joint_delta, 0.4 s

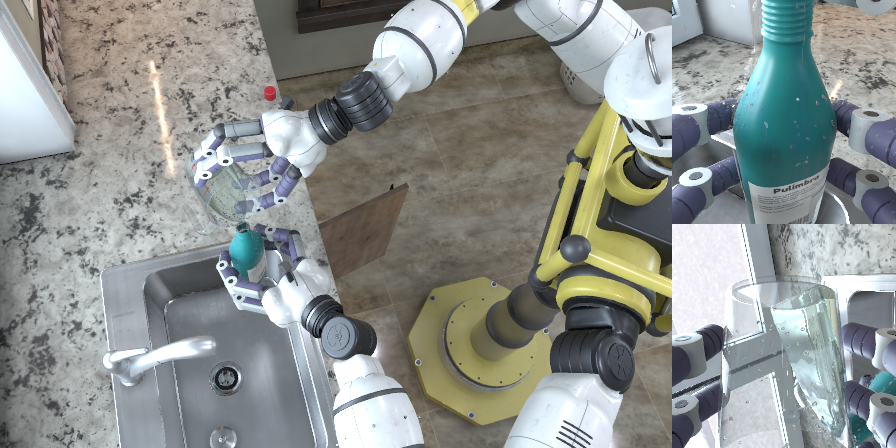R joints 119 -3 -100 75 77 -44 -116, 836 341 1136, 65 55 -53, -50 -23 -84, 97, tips 30 -62 234, 29 61 234, -29 64 234, -29 -65 234. L joints 117 80 -119 131 -143 32 -29, 760 400 961, 86 -35 -37, -38 -93 -1, 69, tips 30 49 234, 29 -46 233, -29 -49 234, -29 51 235. Torso joints 596. Camera 443 820 2199, 12 -42 -90, -91 -41 7

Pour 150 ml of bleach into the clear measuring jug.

R501501500502499500502485t500522497i500466494m500465494r500536494 L501501500501501501499486t500471493i500536489m500540489r500458487
